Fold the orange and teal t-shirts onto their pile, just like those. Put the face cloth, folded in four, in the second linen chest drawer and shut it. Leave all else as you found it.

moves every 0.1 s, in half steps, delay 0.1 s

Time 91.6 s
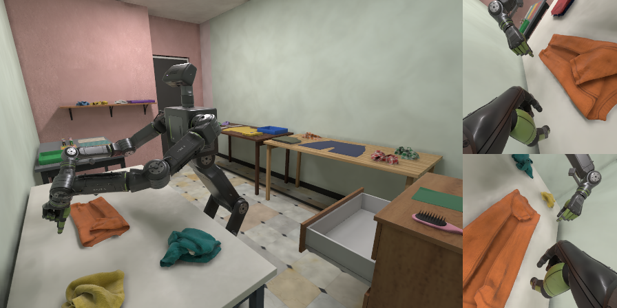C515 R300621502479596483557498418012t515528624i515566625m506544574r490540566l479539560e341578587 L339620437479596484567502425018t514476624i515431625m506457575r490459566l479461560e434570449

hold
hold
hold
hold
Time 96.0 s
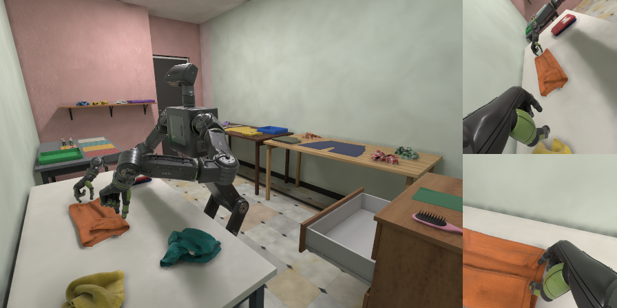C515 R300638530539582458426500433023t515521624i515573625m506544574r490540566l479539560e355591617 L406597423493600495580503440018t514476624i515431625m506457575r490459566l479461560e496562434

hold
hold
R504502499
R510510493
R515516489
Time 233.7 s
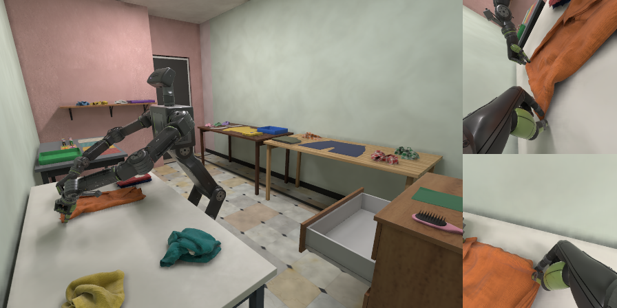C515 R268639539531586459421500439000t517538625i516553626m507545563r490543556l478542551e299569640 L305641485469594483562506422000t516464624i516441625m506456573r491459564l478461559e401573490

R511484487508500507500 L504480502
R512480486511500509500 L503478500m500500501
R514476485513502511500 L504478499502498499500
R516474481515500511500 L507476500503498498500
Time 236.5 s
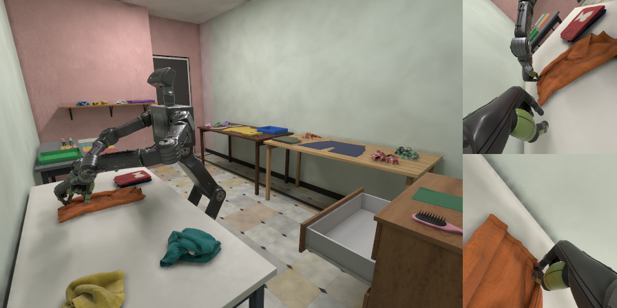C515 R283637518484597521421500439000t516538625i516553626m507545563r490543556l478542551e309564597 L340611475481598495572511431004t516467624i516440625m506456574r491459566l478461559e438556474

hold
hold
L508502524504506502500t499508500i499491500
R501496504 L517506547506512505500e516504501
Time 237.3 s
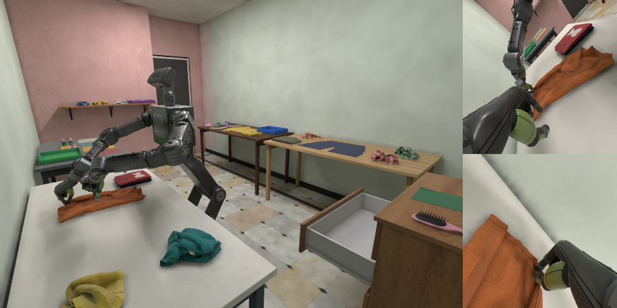C515 R283637518484597521421500439000t516538625i516553626m507545563r490543556l478542551e308564598 L345613489476597505564520425016t514475624i515431625m507456574r491459566l478461559e442558474

L517516574514520509500
L515518575514522509500
L510520575515522511500
L503522572517522510500e481532511
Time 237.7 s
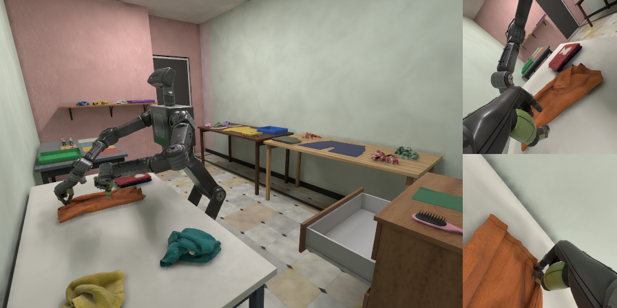C515 R283637518484597521421500439000t516538625i516553626m507545563r490543556l478542551e308564598 L348617505471594519549532419017t514475624i515431625m507456574r491459566l478461559e445563476

L497522567515520507500
L493522565515516504500
L489522560515514504500
L489522555514512502500
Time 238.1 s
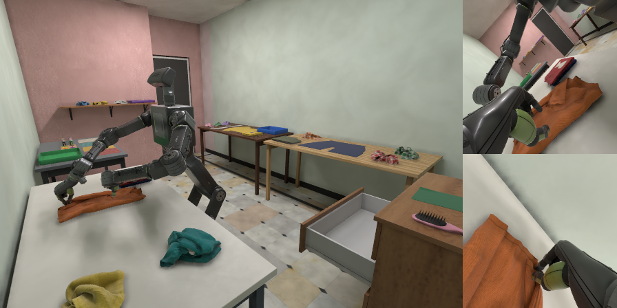C515 R283637518484597521421500439000t516538625i516553626m507545563r490543556l478542551e308564598 L347622519470589534537544418017t514475624i515431625m507456574r491459566l478461559e441570479

L487522549514510502500
L486520545511508502500
L484518539511508502500
L485516533508508501500
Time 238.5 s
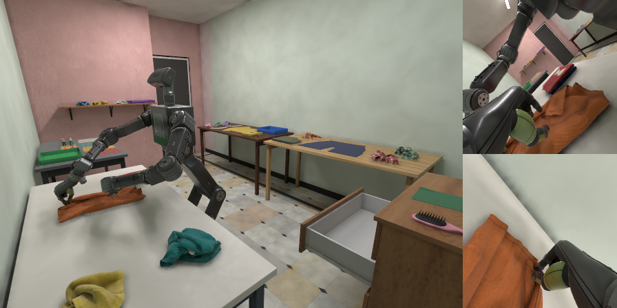C515 R283637518484597521421500439000t516538625i516553626m507545563r490543556l478542551e308564598 L344627530471585545530552420017t514475624i515431625m507456574r491459566l478461559e434578483

L493508520
L498502507
L501498502500500500500
hold
L500498503
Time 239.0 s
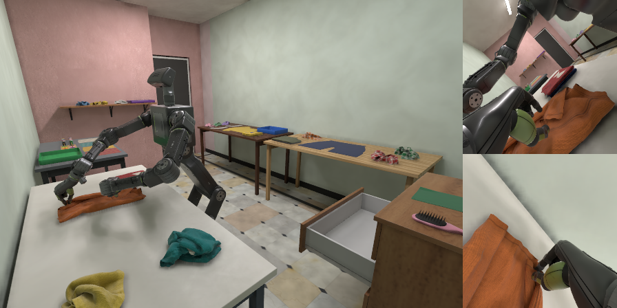C515 R283637518484597521421500439000t516538625i516553626m507545563r490543556l478542551e308564597 L343629533472583548527555421017t514475624i515431625m507456574r491459566l478461559e431581485

L490506507502506499500e475500503
L484512512502512499500
L479516515502516496500
L480518520501518494500
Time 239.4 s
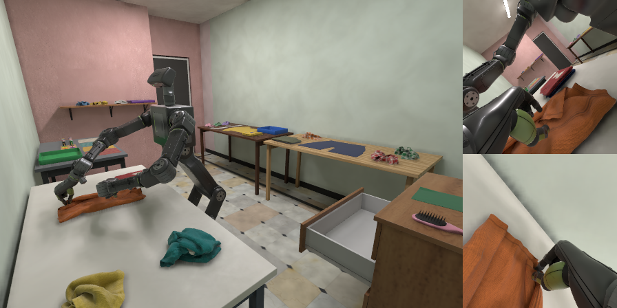C515 R283637518484597521421500439000t516538625i516553626m507545563r490543556l478542551e308564598 L341631535476583551523556420017t514475624i515431625m507456574r491459566l478461559e426582486

L478520521501520494500
L478520521502520496500
L479516523504522495500
L481514521502522493500
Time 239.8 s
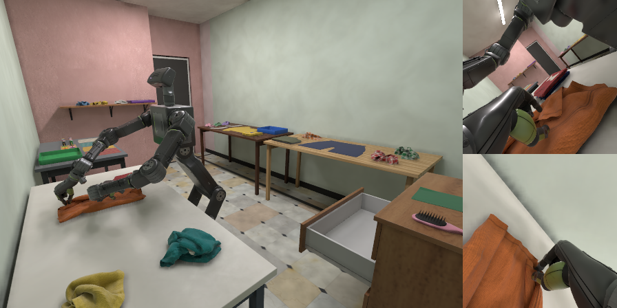C515 R283637518484597521421500439000t516538625i516553626m507545563r490543556l478542551e308564598 L336636539487582555513557419017t514475624i515431625m507456574r491459566l478461559e413584492

R501498502 L481512521501520494500
L485508521500516497500
L491504521
L495502521
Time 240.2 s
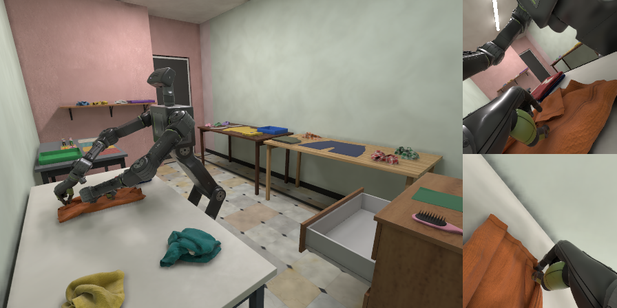C515 R283637518484597520421500439000t516538625i516553626m507545563r490543556l478542551e308564597 L333638543497582558504558419017t514475624i515431625m507456574r491459566l478461559e400584500

L500502520
L503502520500500500500
L506500518
L505500516t501501501
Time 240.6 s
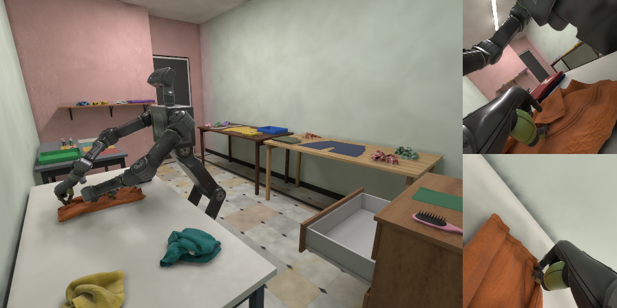C515 R283637518484597520421500439000t516538625i516553626m507545563r490543556l478542551e308564597 L332639547498582558504558418017t514475624i515431625m507456574r491459566l478461559e399585501

hold
L504498505
hold
hold
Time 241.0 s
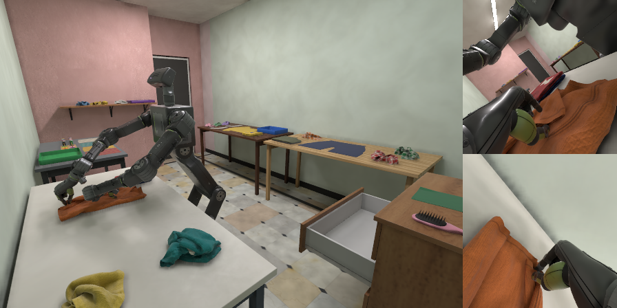C515 R283637518484597520421500439000t516538625i516553626m507545563r490543556l478542551e308564597 L333639549498582558504558418017t515475625i515431625m507456574r491459566l478461559e399585501

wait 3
Lt501502500
Lt500495500i500505500
hold
Lt500495500i500505500
Lt500495500i500505500
Lt500496500i500505500
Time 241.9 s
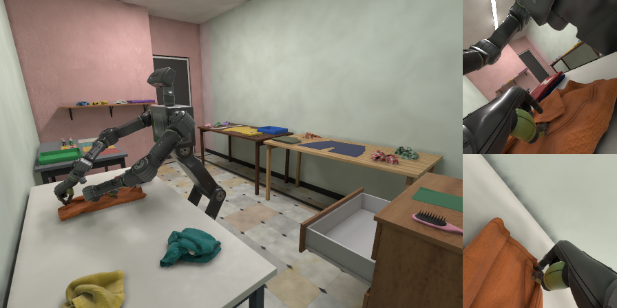C515 R283637518484597520421500439000t516538625i516553626m507545563r490543556l478542551e308564597 L333639549498582558504558418010t515471624i515435625m507456574r491459566l478461559e399586501

Lt500495500i501505500
Lt500495500i501505500
Lt500495500i501505500
Lt500495500i500505500
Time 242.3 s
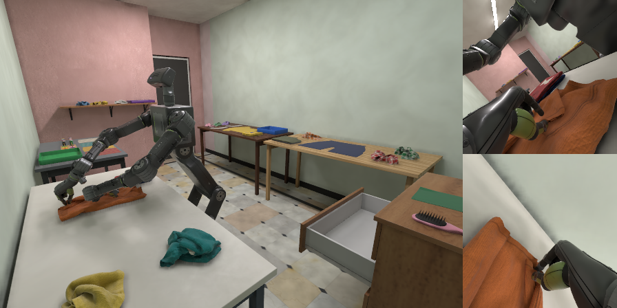C515 R283637518484597520421500439000t516538625i516553626m507545563r490543556l478542551e308564597 L333639549498582558504558418001t515465625i516441626m507456574r491459566l478461559e399586501

Lt500495500i500505500
Lt500495500i501505500
Lt500494500i501506499
Lt500493499i501507498
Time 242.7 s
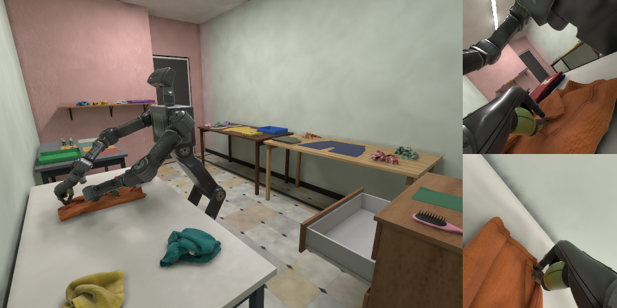C515 R283637518484597520421500439000t516538625i516553626m507545563r490543556l478542551e308564597 L333639549498582558504558418000t515460625i516446626m506456574r491459566l478461559e399586501

Lt500492499
Lt502483493i503517493m500500499r500500499l501500499
Lt504468485i506532484m500500497r499500497l501500497
Lt506456476i509541474
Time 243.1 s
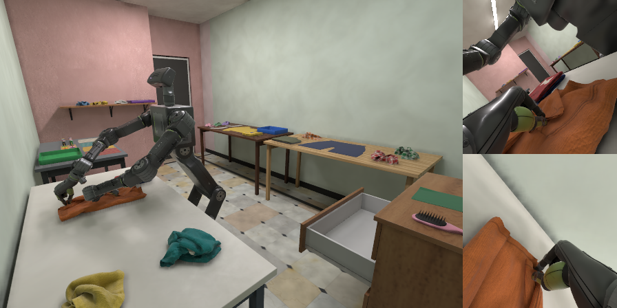C515 R283637518484597520421500439000t516538625i516553626m507545563r490543556l478542551e308564597 L333639549498582558504558418000t515460626i517448626m506456574r491459566l479461559e399586501

Lm500500497r500500497l501500497
Li507534476m500500497r500500497
Lt512470483i505521484m500500497l501499498
Lm500500497r500500497l500500498
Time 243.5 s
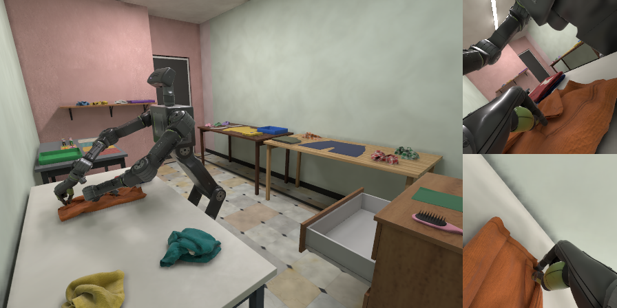C515 R283637518484597520421500439000t516538625i516553626m507545563r490543556l478542551e308564597 L333639549498582558504558418000t508446621i520466618m506455570r490459562l479461556e399586501

Lm500500497l500500498
Lm500500497r500499497l500500498
Lm500500497r500499497l500499498
Lt512472484m500500497
Lr500499498l500499499
Lm500501498l500499499
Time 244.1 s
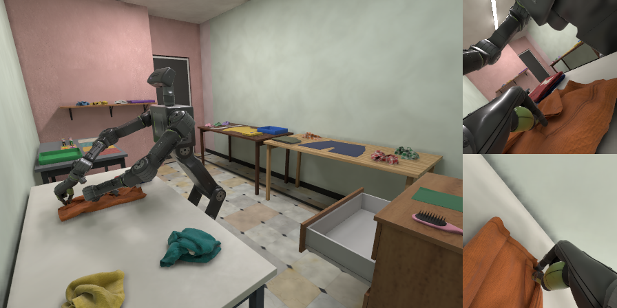C515 R283637518484597520421500439000t516538625i516553626m507545563r490543556l478542551e308564597 L333639549498582558504558418000t507444620i520467618m506451568r490458557l478459552e399586501

Lr499499499l500499499
Lr499499499
L503494500i504518486
L504490499
L503486498
L505484496e502488489
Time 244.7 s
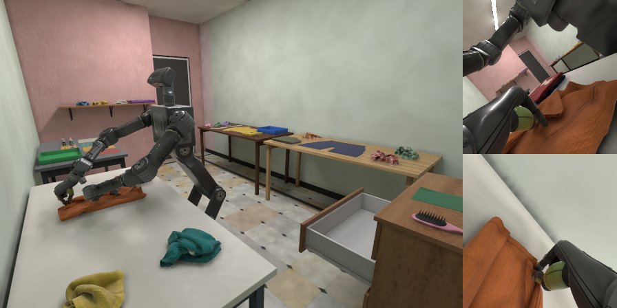C515 R283637518484597520421500439000t516538625i516553626m507545563r490543556l478542551e308564597 L333638548498582558504558418000t507444619i520468617m506451568r490457556l478459551e400585501

L506482495
L506482495
L505482496
L505484496498500501500t508513505i497481509m500502499r500500501l500500501
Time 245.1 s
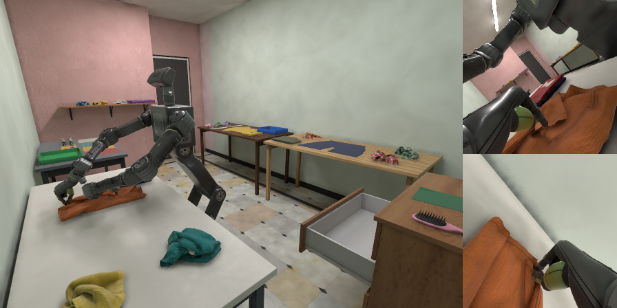C515 R283637518484597520421500439000t516538625i516553626m507545563r490543556l478542551e308564597 L334635547498582558504558418000t507444619i520468617m506451568r490457556l478459551e401583498

L504488499t507514504m500504501r500501504l501501504
Lt507513503i498483507m500505502r500502506l501502506
Lt507494497i502503499m500502499r500500501l501500501
Lt506502501i501496502m500500497r500499497l500499498
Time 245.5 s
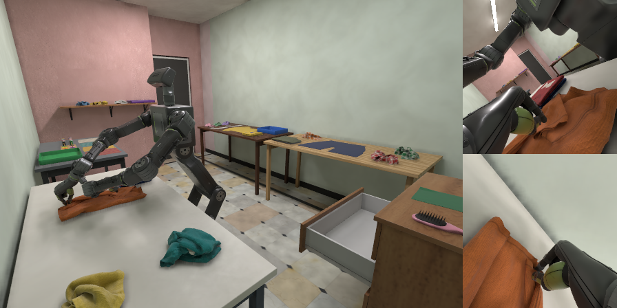C515 R283637518484597520421500439000t516538625i516553626m507545563r490543556l478542551e308564597 L334633547497582557503557418000t508451621i519457623m506455570r490459561l479460555e403583496

L501498502t505506502i499492503m500500497r500499498l500499498
Li498491503m500501501r500501502l500501502
Lt504505502m500502503r500501504l501501504
Li501495502m500501504r500501504l501501503
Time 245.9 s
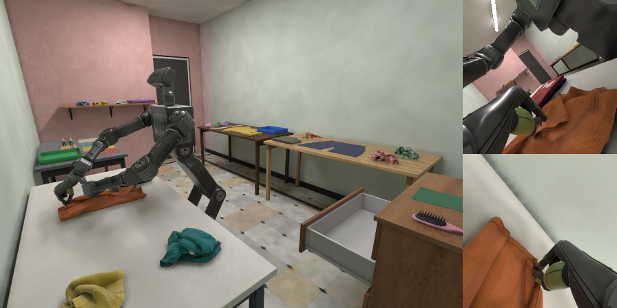C515 R283637518484597520421500439000t516538625i516553626m507545563r490543556l478542551e308564597 L334633547497582557503557418000t509452621i519455623m506456568r490459560l478460554e402583496

Lt504503501
Lt503504501
Lt503504501
Lt503503501i501495502m500500499
Li501495502r500500499l500500499
Lm500500498
L499496506496498498500t502509502i501491503m501500500
L497494510492494499500t501523503i499478505m500500502r500500502l500500502
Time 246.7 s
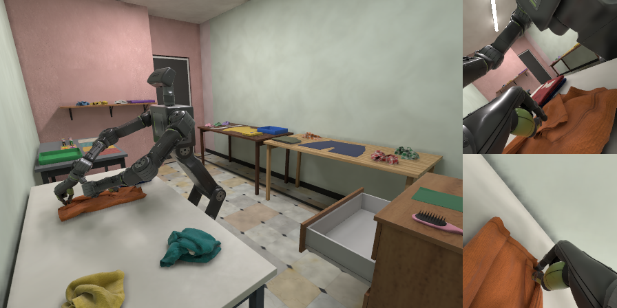C515 R283637518484597520421500439000t516538625i516553626m507545563r490543556l478542551e308564597 L334633547497582557503557418000t509452620i520455624m506456570r490459562l479460556e402583497

L497494512489492498500t500533502i499467504m500500504l501500504
L498494514486492498500t502528501i498472501m500500504r500500502l501501503
L496494515483490497500t502516500i498480499r500500502l500500502
L496494515483490497500t503506500
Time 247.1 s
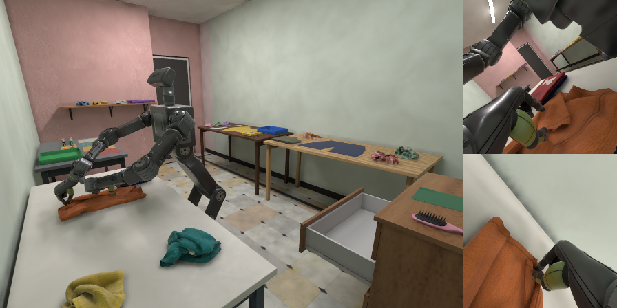C515 R283637518484597520421500439000t516538625i516553626m507545563r490543556l478542551e308564597 L334633549496586550508551414026t510482623i519426629m506456573r490459564l479461559e404581494

L498494514483490497500t502501501i498498498
L496494515483488497500r500501501
L497494512482488499500t501499501i498501499
L497496512480488497500e495474486
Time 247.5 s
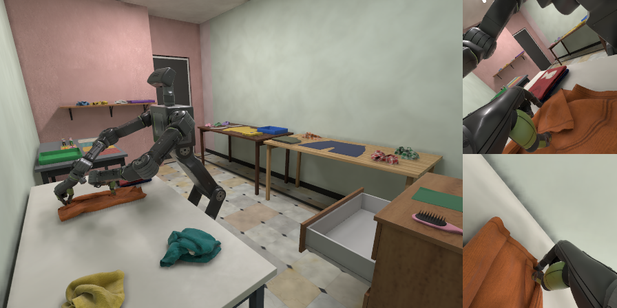C515 R283637518484597521421500439000t516538625i516553626m507545563r490543556l478542551e308564597 L332632551495592539516539409035t513488624i517419627m506456574r490459566l478461560e405578492

L498498511480488497500e491472487
L499498508483488497500
L499502506486490498500t501499500i499501499
L501506504489494498500
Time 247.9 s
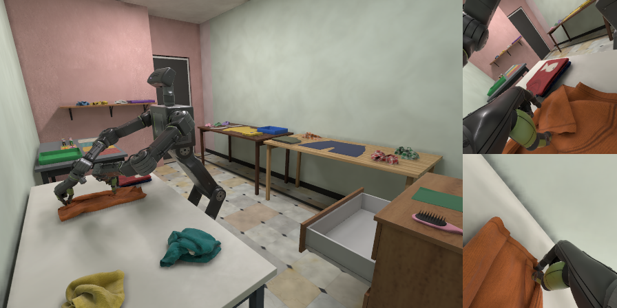C515 R283637518484597521421500439000t516538625i516553626m507545563r490543556l478542551e308564597 L332632552494597525525526407034t514487624i516419626m506456574r490460566l478461560e404573489

L501512504493496498500
L501518504493496498500
L501520504493494498500
L500520503494496499500
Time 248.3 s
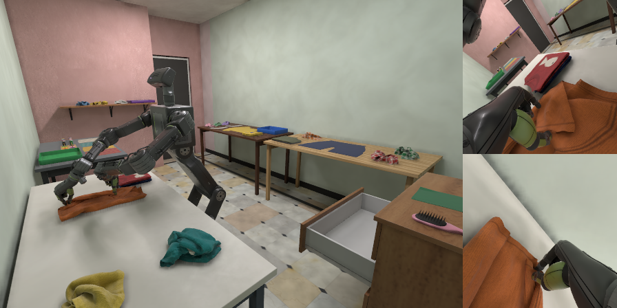C515 R283637518484597520421500439000t516538625i516553626m507545563r490543556l478542551e308564597 L331635553495598519529520406033t515487624i515420625m506456574r490460566l478461560e403572489

L500520503494496499500
L501520504494496499500
L501512502
hold
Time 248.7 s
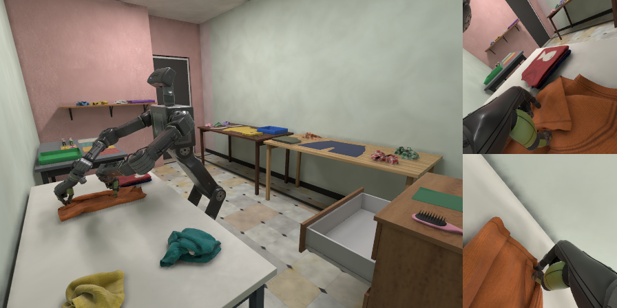C515 R283637518484597520421500439000t516538625i516553626m507545563r490543556l478542551e308564597 L331639553495599514532515407033t515487624i515420625m506456574r490460566l478461560e402573490

hold
L503498500t500497500i500503500
L505498496t500495500i500505500
L504498495i500505500
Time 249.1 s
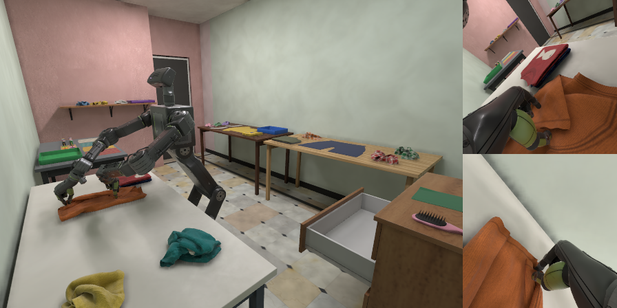C515 R283637518484597520421500439000t516538625i516553626m507545563r490543556l478542551e308564597 L331641553495599514533514407032t515486624i515421625m506456574r490460566l478461560e402573490

L504496495t500496500i500505500
L504498495t500497500i500505500
L504498495t500497500i500505500
L504498495t500497500i500505500
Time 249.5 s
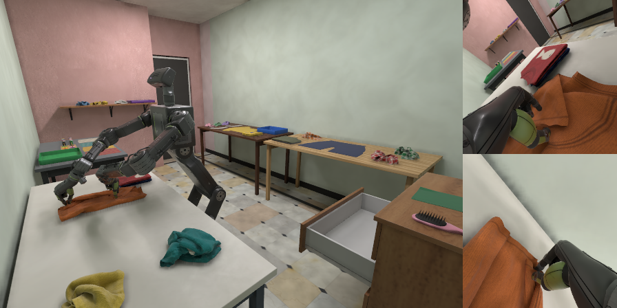C515 R283637518484597520421500439000t516538625i516553626m507545563r490543556l478542551e308564597 L332641551495599514533514407023t515480624i515428625m506456574r490460566l478461560e403573489

L504498495t500497500i500505500
L504498495t500497500i500505500
L504498495t500497500i500505500
L504498495t500497500i500505500
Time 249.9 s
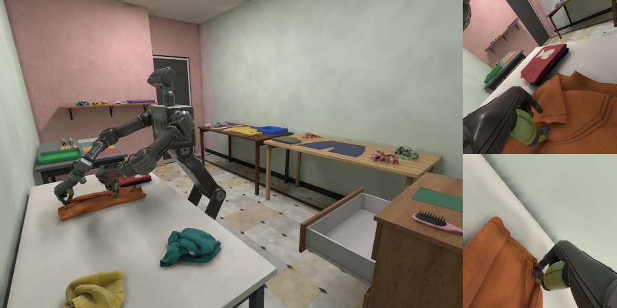C515 R283637518484597520421500439000t516538625i516553626m507545563r490543556l478542551e308564597 L332641550495599514533514407016t515477624i515434625m506456574r490460566l478461560e404573489

L504498495t500500501i500505500
L504498495497500500500t500502500i500505500e499492496
L504498495i501505500e499492496
L504498495i501506500e502496499
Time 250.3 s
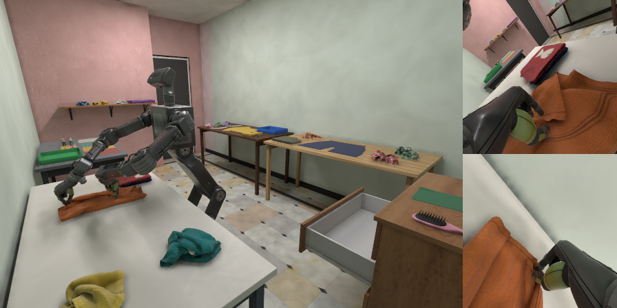C515 R283637518484597520421500439000t516538625i516553626m507545563r490543556l478542551e308565597 L333641548495599513533514407013t515476625i515439626m506456574r490460566l478461560e404572488

L505498496i500506500e504500499
Li500506500e502500499
Li501506499
Li501506498
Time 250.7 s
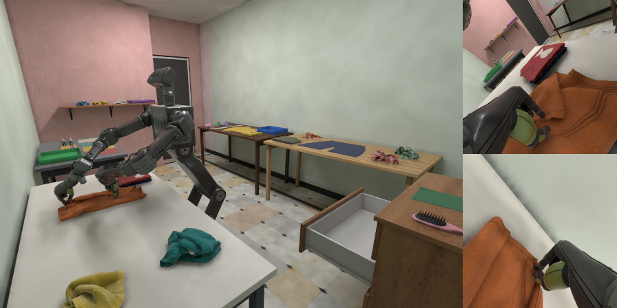C515 R283637518484597521421500439000t516538625i516553626m507545563r490543556l478542551e308565597 L333641547496599513533513407010t515477624i516447626m506456574r490460566l478461560e405572488

Lt501493499i501507497
Lt502478494i504519491m500500497r500499498l501500498
Lt504466488i506528483r500500497
Lt504468486i506527482m500500497r500500497l501500497
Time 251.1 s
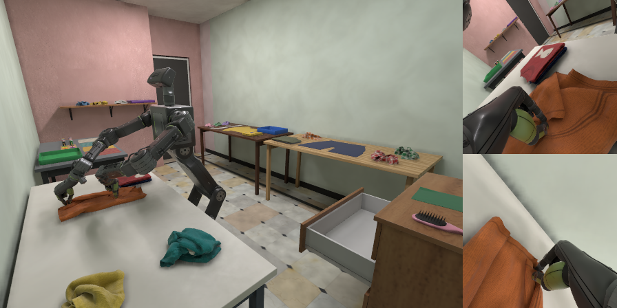C515 R283637518484597520421500439000t516538625i516553626m507545563r490543556l478542551e308564597 L333641547496599513533513407000t516469623i518457622m506456574r490460566l478461559e405572488

Lt504469486i506526482m500500497r500500497
Lt506469486i506526482m500500497r500500497l501500497
L501496502t503497502i499493503m500500504r500500503l500500503
L502492499t504496502
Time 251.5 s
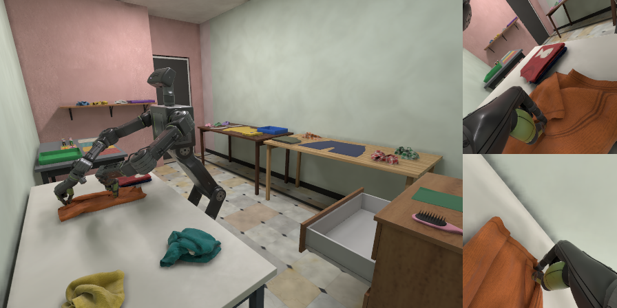C515 R283637518484597520421500439000t516538625i516553626m507545563r490543556l478542551e308565597 L333641547496599513533513407000t512466622i519461621m506456569r490460562l479461556e405572487

L502490499t503494501
Lt502492500l500500501
hold
Lt501496500i499498501
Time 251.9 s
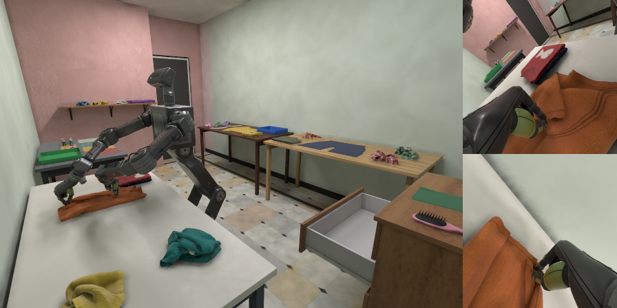C515 R283637518484597520421500439000t516538625i516553626m507545563r490543556l478542551e308565597 L333639547496599513533513407000t514463625i518452625m506456574r490460566l479461560e405571487

L501492502t501511499i497480501
L501484502500498500500t502514499i498479501
L503478500
L504476499500498500500t500506500i499493499
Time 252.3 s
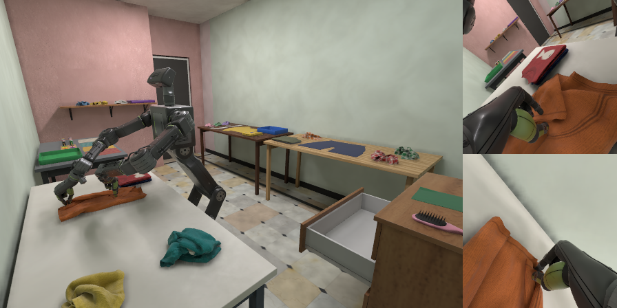C515 R283637518484597520421500439000t516538625i516553626m507545563r490543556l478542551e308565597 L333637547496599513534513407012t515472624i515434626m506456574r490460566l479461560e405570487

L504474499500496500500i500499499
L504474499
L506472498500496500500
L506472495500496500500
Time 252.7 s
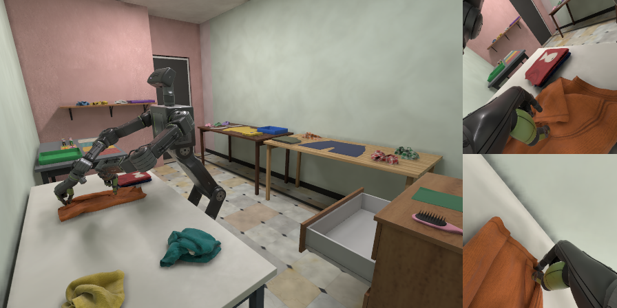C515 R283637518484597520421500439000t516538625i516553626m507545563r490543556l478542551e308565597 L334632546495599513536514408017t515476624i515431625m507456574r490460566l479461560e406568485

L506472495501496502500
L508474494500494503500
L509474489497490502500
L511474485497488502500e520476483
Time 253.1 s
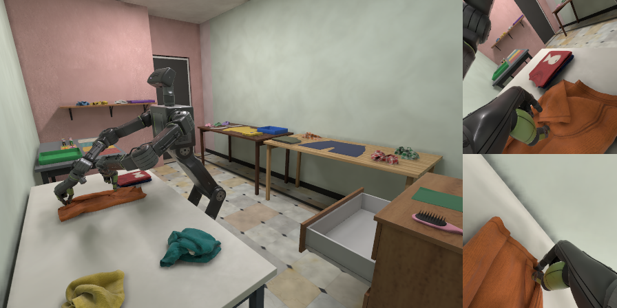C515 R283637518484597520421500439000t516538625i516553626m507545563r490543556l478542551e308565597 L336627545493599512540514409017t515476625i515431625m507456574r490460566l479461560e409565482

L513474478497486502500e526474481
L515474469496486505500e533476481
L517476463496486505500
L520476456495486504500
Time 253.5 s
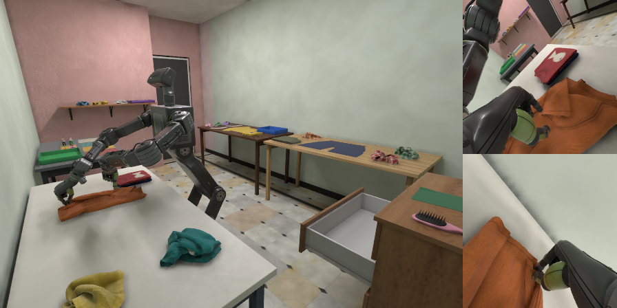C515 R283637518484597520421500439000t516538625i516553626m507545563r490543556l478542551e308565597 L338622538489599509548513413017t515476625i515431625m507456574r490460566l479461560e415559478

L521476450495486504500
L521476445496486505500
L522478439496486505500
L524480435495486504500
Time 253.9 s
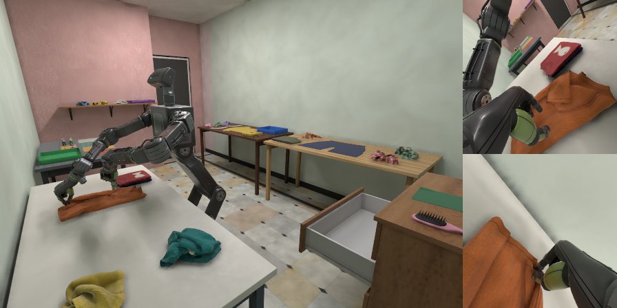C515 R283637518484597520421500439000t516538625i516553626m507545563r490543556l478542551e308565597 L342617528486599505556512418017t515476625i515431625m507456574r490460566l479461560e426555474

L524480435497486502500e551480492
L524482435497488502500e548480495
L523484433497488502500
L523486433497488502500
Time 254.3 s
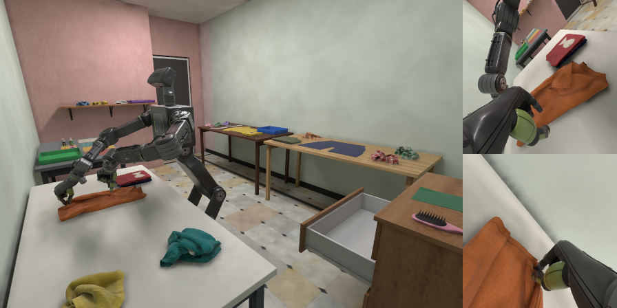C515 R283637518484597521421500439000t516538625i516553626m507545563r490543556l478542551e308564597 L347613512483599500564512424017t515476625i515431625m507456574r490460566l479461560e438551473

L523486433497490502500
L521488437497492502500
L522490442497492502500
L518492447497492502500
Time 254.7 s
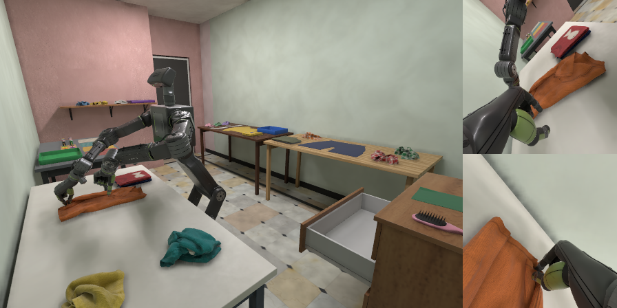C515 R283637518484597521421500439000t516538625i516553626m507545563r490543556l478542551e308564597 L352611497481598497570512429017t515476625i515431625m507456574r490460566l479461560e448550473

L511492465497494502500
L505496486
hold
L501498504
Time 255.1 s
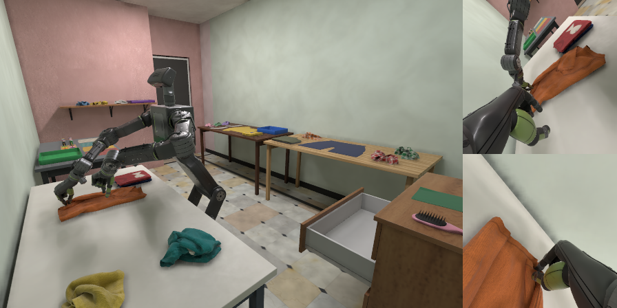C515 R283637518484597521421500439000t516538625i516553626m507545563r490543556l478542551e308564597 L354610490480598495572511432017t515476625i515431625m507456574r490460566l479461560e452549473

Ri509459475
Rt502530485i506469483m500500501r500499501l500500501
R503498500t499499499i501499499m500499505r500499502l501498503
Rt499466501i499535501m500500506r500497506l501498505
R503498500t498458500i498542500m500498508r500498506l501498507
R503496500t499462498i499538498r500499504
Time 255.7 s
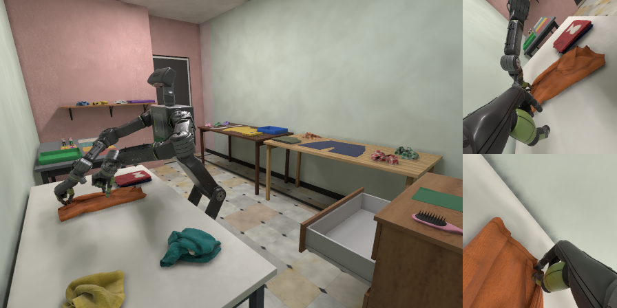C515 R284637518484597521421500439005t516532625i516560627m507544567r490541559l479540554e309565597 L354610490480598495572511432017t515476625i515431625m507456574r490460566l479461560e452549473

R504496499t500483497m499500505r500500502
Rt500496499i500505499r500500502l500500502
R502498499r500500502
R503492498497500500500i500499500r500500502
